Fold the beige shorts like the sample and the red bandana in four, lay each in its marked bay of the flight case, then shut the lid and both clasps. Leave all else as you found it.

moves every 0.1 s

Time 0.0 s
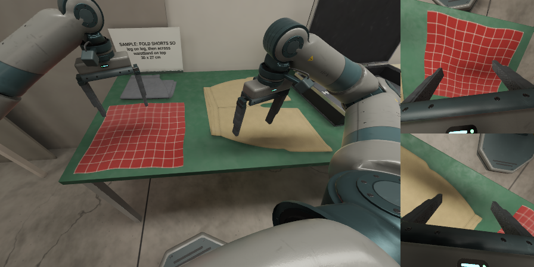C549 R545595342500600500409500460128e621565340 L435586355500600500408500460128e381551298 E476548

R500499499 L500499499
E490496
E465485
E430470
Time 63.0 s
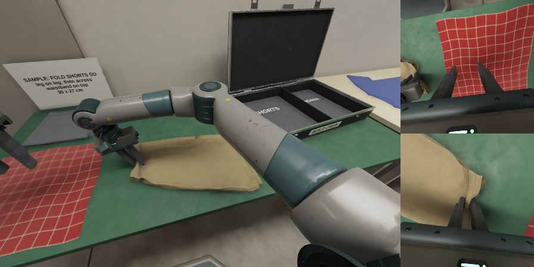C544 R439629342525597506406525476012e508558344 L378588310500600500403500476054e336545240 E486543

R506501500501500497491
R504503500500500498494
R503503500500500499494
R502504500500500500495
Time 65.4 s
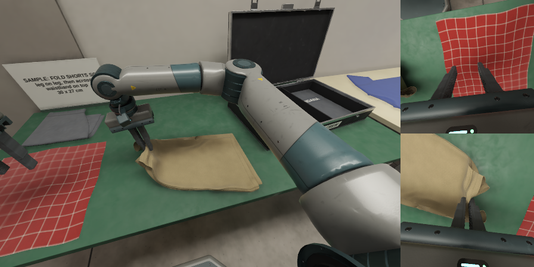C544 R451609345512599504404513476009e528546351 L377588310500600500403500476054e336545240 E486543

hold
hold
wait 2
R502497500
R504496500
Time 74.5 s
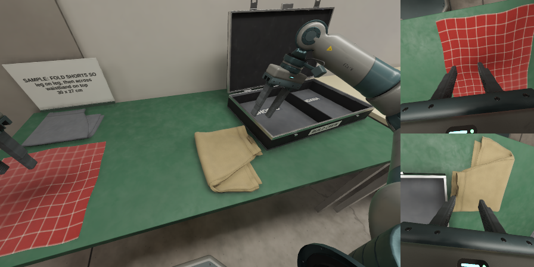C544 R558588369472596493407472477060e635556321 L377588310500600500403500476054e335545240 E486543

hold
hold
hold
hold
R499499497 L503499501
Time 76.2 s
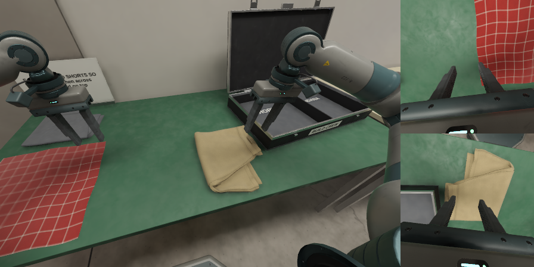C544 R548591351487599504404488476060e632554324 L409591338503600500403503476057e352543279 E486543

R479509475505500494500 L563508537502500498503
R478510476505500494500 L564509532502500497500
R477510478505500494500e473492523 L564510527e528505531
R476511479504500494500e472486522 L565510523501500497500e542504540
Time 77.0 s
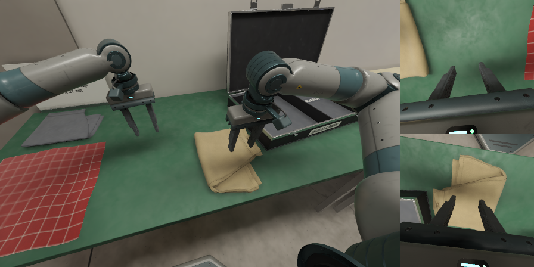C544 R534598338500599514403503476060e615549337 L450598357508600501403508476060e379546306 E486543

R472515483503500496500e459489523 L564516517502500497500
R471517483503500496500e456497524 L563517516502500497500
R470518484503500496500e453496523 L564518516501500497500
R470519485502499496500e451491520 L563519515501500497500
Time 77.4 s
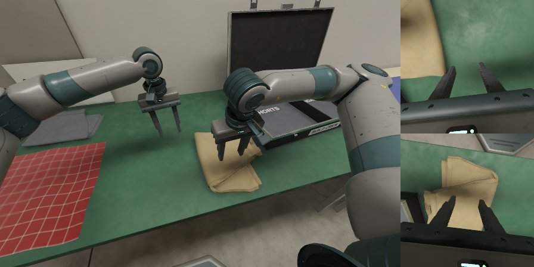C544 R525604333505598517403509476060e601546345 L470604362511599502404511476060e395549315 E486543

R470518486502499496500e450491518 L561520515501500497500
R472517488502500496500 L555519513502500497500
R474516489502500497503 L549517512502500497500
R478514491502500498500e464503510 L541514509
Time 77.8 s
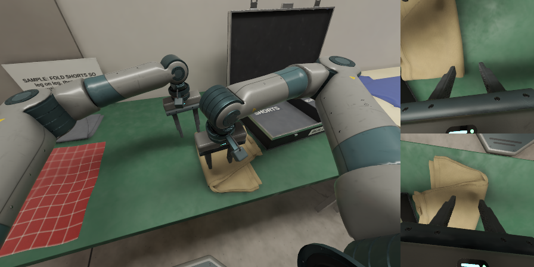C544 R515610329510598519404514476062e585544350 L491610367514599503404514476060e410552321 E486543

R482511493e472500506 L533512507501500498500
R487508495501500499500e481494504 L524508505
R491505496e486491501 L516505503
L508502501501500499500
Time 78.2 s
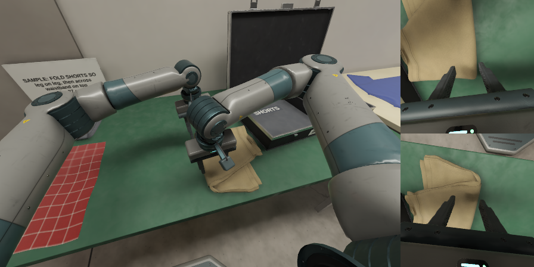C544 R510614327511597521404516476063e577543352 L500614370515599503404516476060e418555323 E486543

R497500498
R498499499500500500500
hold
hold
hold
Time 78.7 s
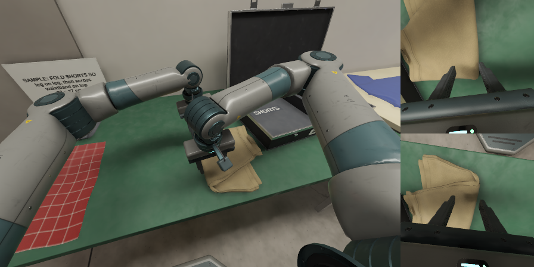C544 R510614327511597521404516476063e576541352 L501614370516599504404516476060e418555323 E486543

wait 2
L498499499
R499499498
hold
L498499498
hold
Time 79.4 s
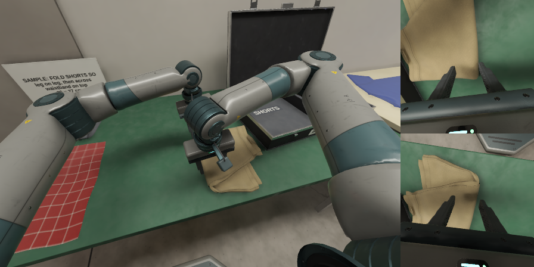C544 R510614327511597521404516476063e576541352 L501614370516599504404516476060e418555323 E486543

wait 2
L500499499
R499500499 L500500499
R499502499 L500501499
R499505499 L499504499
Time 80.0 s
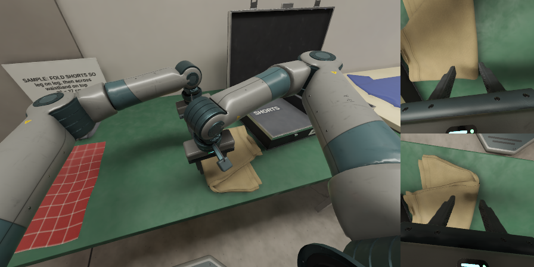C544 R510614327511597521404516476063e576541352 L501614370516599504404516476060e418555323 E486543

R499508499 L498508499
R499511499 L498511498
R499513499 L498513498
R500515500 L498514498
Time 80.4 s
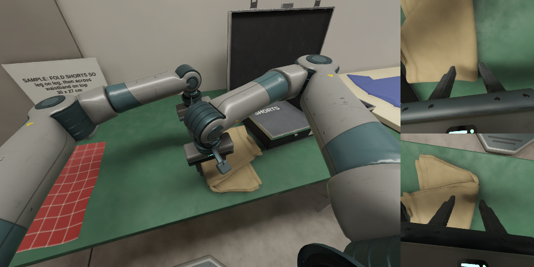C544 R510617327511597521404516476063e576544353 L501617370516599504404516476060e417557323 E486543

R500515499 L498515498
R500515500 L498516499
R499515499500500499500 L498516499500500499500
R499515500 L498515499
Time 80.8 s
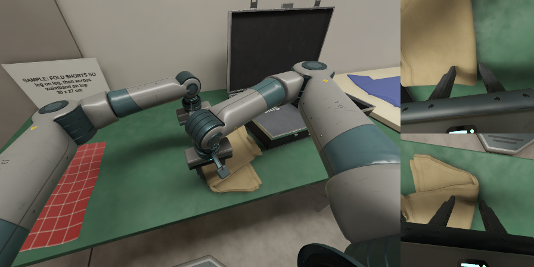C544 R510622327511597521404516476063e576548353 L500622370516599504404516476060e417561323 E486543

R499515499 L498514499
R499512499 L498512498
R500509499 L498509498
R500506499 L499505499
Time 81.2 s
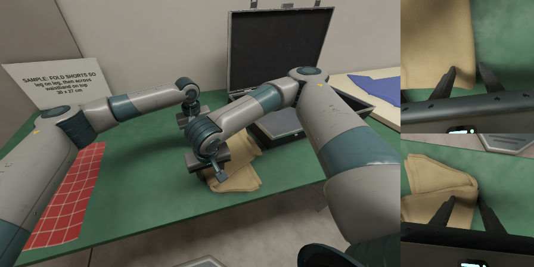C544 R510627327512597520404517476063e575552353 L500627369517599504404517476060e416564322 E486543

L499502499
hold
hold
hold
R499499499500500501500 L499500499500500501500
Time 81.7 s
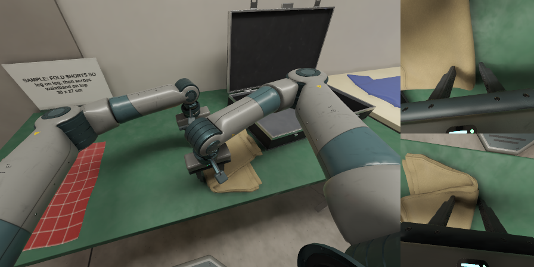C544 R510628328512597520404517476063e575552353 L500628370517598504404517476060e416564322 E486543

R499500499500500502500 L499501499500500502500e504497501
R499501499500500503500 L500501499500500503500e507494502
L500501499500500503500e507495502
R500500499500500502500
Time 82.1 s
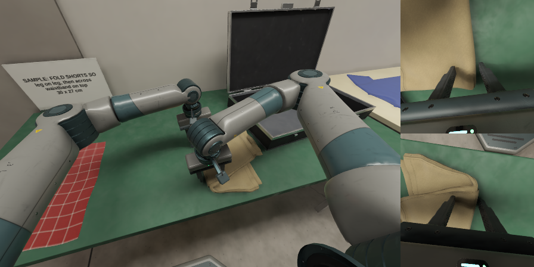C544 R509628328510597520404515476063e577553353 L499629370514599504404515476060e417563323 E486543

hold
hold
R499500499
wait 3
R500500499500500501500 L499501499499500501500
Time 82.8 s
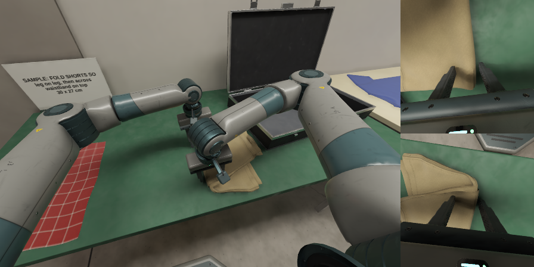C544 R509628328509598520404514476063e577553353 L499628370514599504404514476060e418562323 E486543

R500501499499500502494 L500501499499500502497
R501501499 L501501499
R502501499500500501495 L502501499500500501494
R502500500 L502501499
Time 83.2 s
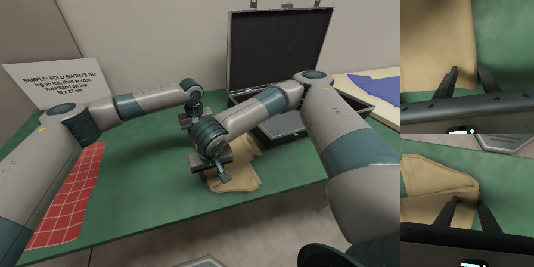C544 R510628328508598520404512476052e579554353 L500629370512599503404513476052e419562323 E486543

R502500500501500499492 L502501500500500499493
R503500500500500498500 L502501500
R504500500500500498496 L502501500501500498496
R504500500500500497500 L503501500501500498500
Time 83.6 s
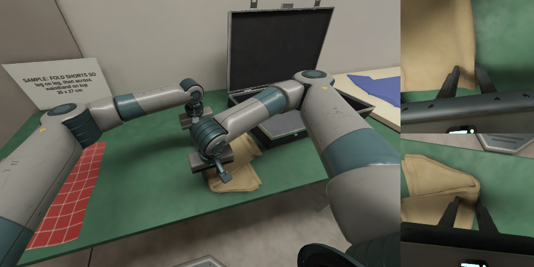C544 R511628328509598520404514476041e579553353 L501629370514599503404514476041e419562323 E486543

R504501500501500497494 L503501500501500497493
R504501500501500497500 L504501500
R504501500501500497495 L504501500501500497495
R504500500501500496500 L504501500501500497500
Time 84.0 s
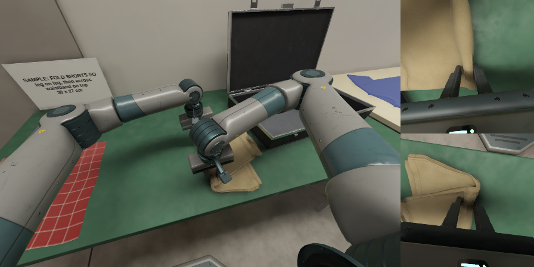C544 R512628328512597521404517476031e578553353 L502629370517598504404517476031e419563323 E486543

R505500500501500496494e494496501 L504501501501500496494
R504500500501500496500 L503501501501500496500
R505501500501500496493 L504501501501500496494
R505501500 L504501501
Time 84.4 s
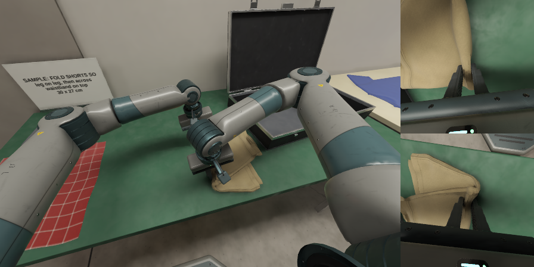C544 R513628329516596522405522476021e576552353 L504628371521598505405522476021e417565323 E486543

R505501500500500498495 L504501501501500499493
R505500500 L504501501
L504501500
R504500499 L503501500
